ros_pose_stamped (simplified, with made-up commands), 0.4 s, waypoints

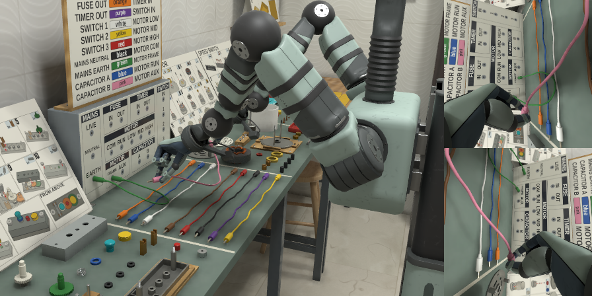R 519 -165 90, 33 -43 -84, 86 50 8, 1, tips 13 30 105, 13 50 107, 6 37 54, -9 36 48. L 517 152 96, 33 43 -84, -86 51 -8, 2, tips 12 -28 105, 14 -49 106, 6 -37 54, -9 -36 48. Base. Camera -43 1190 566, 34 -88 -32, -93 -37 3
right_pose: {position: {x: 0.5186, y: -0.1646, z: 0.0905}, orientation: {x: 0.487, y: 0.826, z: -0.108, w: 0.263}}
right_gripper: {position: 0.0013}
right_thumb: {thumb_x: 0.0131, thumb_y: 0.0295, thumb_z: 0.1050}
right_index: {index_x: 0.0133, index_y: 0.0498, index_z: 0.1065}
right_middle: {middle_x: 0.0056, middle_y: 0.0371, middle_z: 0.0543}
right_ring: {ring_x: -0.0086, ring_y: 0.0360, ring_z: 0.0480}
left_pose: {position: {x: 0.5165, y: 0.1517, z: 0.0961}, orientation: {x: -0.483, y: 0.829, z: 0.105, w: 0.262}}
left_gripper: {position: 0.0022}
left_thumb: {thumb_x: 0.0124, thumb_y: -0.0280, thumb_z: 0.1046}
left_index: {index_x: 0.0136, index_y: -0.0486, index_z: 0.1058}
left_middle: {middle_x: 0.0058, middle_y: -0.0370, middle_z: 0.0544}
left_ring: {ring_x: -0.0085, ring_y: -0.0358, ring_z: 0.0481}
base: {forward: 0.0000, left: 0.0000, turn_left: 0.000}

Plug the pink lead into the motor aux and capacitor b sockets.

right_pose: {position: {x: 0.5650, y: -0.1460, z: 0.1105}, orientation: {x: 0.315, y: 0.906, z: -0.013, w: 0.283}}
right_gripper: {position: 0.0000}
right_thumb: {thumb_x: 0.0139, thumb_y: 0.0433, thumb_z: 0.1001}
right_index: {index_x: 0.0151, index_y: 0.0361, index_z: 0.1010}
right_middle: {middle_x: 0.0056, middle_y: 0.0381, middle_z: 0.0535}
right_ring: {ring_x: -0.0086, ring_y: 0.0360, ring_z: 0.0471}
left_pose: {position: {x: 0.5611, y: 0.0941, z: 0.1161}, orientation: {x: -0.306, y: 0.909, z: 0.010, w: 0.281}}
left_gripper: {position: 0.0000}
left_thumb: {thumb_x: 0.0143, thumb_y: -0.0406, thumb_z: 0.1004}
left_index: {index_x: 0.0154, index_y: -0.0367, index_z: 0.1017}
left_middle: {middle_x: 0.0058, middle_y: -0.0380, middle_z: 0.0534}
left_ring: {ring_x: -0.0085, ring_y: -0.0358, ring_z: 0.0471}
base: {forward: -0.0001, left: 0.0002, turn_left: 0.000}
